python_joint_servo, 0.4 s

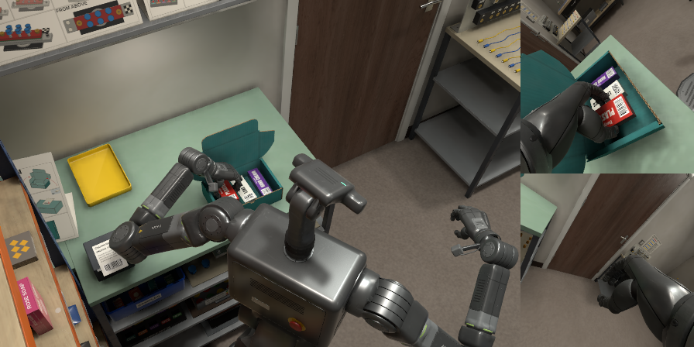R joints 12 45 5 108 76 -61 -26, 485 -304 1013, 34 25 -91, 73 54 42, 28, tips 15 26 124, 21 68 125, 4 68 125, -13 69 122, -28 71 109. L joints -33 47 37 125 73 -74 -25, 278 397 925, -3 2 -100, -86 51 4, 44, tips 15 -17 124, 24 -76 125, 7 -76 125, -10 -42 56, -22 -41 51. Torso joints 358. Base. Camera -584 -225 2360, 54 31 -78, 52 -86 2
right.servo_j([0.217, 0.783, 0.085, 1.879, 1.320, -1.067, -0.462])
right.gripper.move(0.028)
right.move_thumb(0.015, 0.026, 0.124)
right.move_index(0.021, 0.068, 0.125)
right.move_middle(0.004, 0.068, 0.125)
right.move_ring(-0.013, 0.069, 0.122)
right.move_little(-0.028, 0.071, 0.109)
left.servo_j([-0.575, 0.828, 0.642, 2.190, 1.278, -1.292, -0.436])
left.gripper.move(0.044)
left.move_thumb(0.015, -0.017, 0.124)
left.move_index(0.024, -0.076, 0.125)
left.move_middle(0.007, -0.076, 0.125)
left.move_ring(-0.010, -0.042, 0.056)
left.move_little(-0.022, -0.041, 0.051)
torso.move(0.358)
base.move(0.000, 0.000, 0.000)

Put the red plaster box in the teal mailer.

right.servo_j([0.220, 0.782, 0.082, 1.878, 1.318, -1.068, -0.461])
right.move_ring(-0.012, 0.068, 0.122)
left.servo_j([-0.577, 0.780, 0.561, 2.130, 1.221, -1.212, -0.508])
left.gripper.move(0.029)
left.move_thumb(0.016, -0.034, 0.121)
left.move_index(0.023, -0.066, 0.123)
left.move_middle(0.006, -0.068, 0.123)
left.move_little(-0.021, -0.041, 0.051)
